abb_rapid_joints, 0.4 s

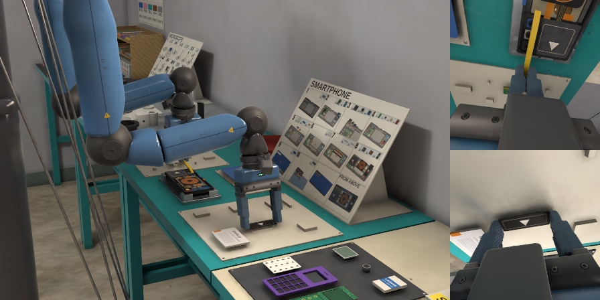R joints 7 -3 104 -14 -98 -99, 413 -307 20, 1 -24 -97, 100 0 1, 72. L joints -25 -4 112 -5 -110 -67, 373 98 55, 0 9 -100, -100 1 0, 6. Torso joints 702. Base. Camera -170 -1396 585, 39 87 -31, 91 -41 0
T_ROB_R: MoveAbsJ [6.6,-3.4,103.5,-13.6,-97.9,-98.7], vmax, fine, tool0;
T_ROB_R: g_MoveTo 72.3;
T_ROB_L: MoveAbsJ [-25.0,-4.3,111.7,-4.9,-109.6,-67.0], vmax, fine, tool0;
T_ROB_L: g_MoveTo 5.7;
Set_torso [702.3];
Set_base [0.0,0.0,0.0];

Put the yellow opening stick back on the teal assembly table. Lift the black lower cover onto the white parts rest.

T_ROB_R: g_MoveTo 87.3;
T_ROB_L: g_MoveTo 0.0;
Set_base [-0.1,0.0,0.0];
